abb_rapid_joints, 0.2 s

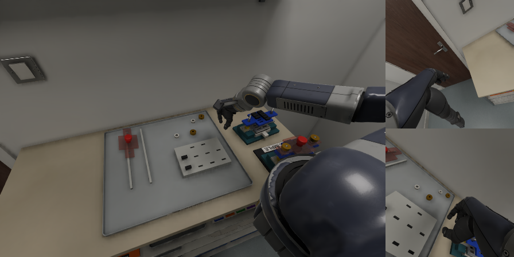R joints 91 102 -102 105 77 -44 36, 451 -432 143, 0 0 -100, 98 -22 0, 11, tips 15 28 124, 15 66 125, 6 43 71, -10 41 65, -21 39 59. L joints 94 89 -44 98 93 -99 4, 368 451 346, 0 0 -100, -100 0 0, 96, tips 15 12 123, 21 -106 124, 4 -106 125, -13 -107 122, -28 -104 102. Torso joints 601. Base. Head -34 44. Camera 100 -46 606, 59 -41 -70, -57 -83 0
T_ROB_R: MoveAbsJ [90.7,101.8,-101.5,105.3,77.0,-43.9,36.3], vmax, fine, tool0;
T_ROB_R: g_MoveTo 10.9;
T_ROB_R: Set_thumb [15.3,28.3,124.0];
T_ROB_R: Set_index [15.5,65.6,125.0];
T_ROB_R: Set_middle [6.2,42.8,71.4];
T_ROB_R: Set_ring [-9.7,41.2,65.0];
T_ROB_R: Set_little [-21.5,38.8,59.3];
T_ROB_L: MoveAbsJ [93.9,88.7,-43.8,97.9,92.6,-99.0,4.3], vmax, fine, tool0;
T_ROB_L: g_MoveTo 96.0;
T_ROB_L: Set_thumb [15.1,12.0,123.1];
T_ROB_L: Set_index [21.1,-105.7,124.2];
T_ROB_L: Set_middle [4.0,-106.2,125.3];
T_ROB_L: Set_ring [-12.5,-106.9,121.5];
T_ROB_L: Set_little [-28.1,-104.4,102.2];
Set_torso [601.1];
Set_base [0.0,0.0,0.0];
Set_head [-34.4,44.0];

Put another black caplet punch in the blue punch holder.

T_ROB_R: MoveAbsJ [85.3,101.2,-102.9,111.2,66.7,-47.0,52.2], vmax, fine, tool0;
T_ROB_R: g_MoveTo 10.6;
T_ROB_R: Set_thumb [15.3,28.4,124.0];
T_ROB_R: Set_index [15.1,65.5,124.8];
T_ROB_R: Set_middle [6.1,42.9,72.8];
T_ROB_R: Set_ring [-9.7,40.2,65.9];
T_ROB_R: Set_little [-21.3,38.8,59.5];
Set_base [-0.1,-0.1,0.0];
